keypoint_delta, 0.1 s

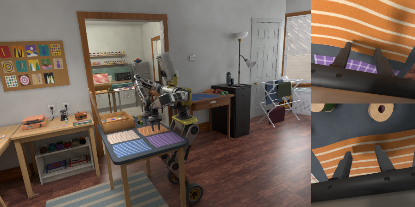R -109 582 1761, 0 100 0, 91 0 41, 50. L -40 582 1594, 0 100 0, 92 0 40, 50. Base. Camera 1416, -2 21 98, 100 7 0

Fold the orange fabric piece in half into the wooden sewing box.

L500501500 B500500500
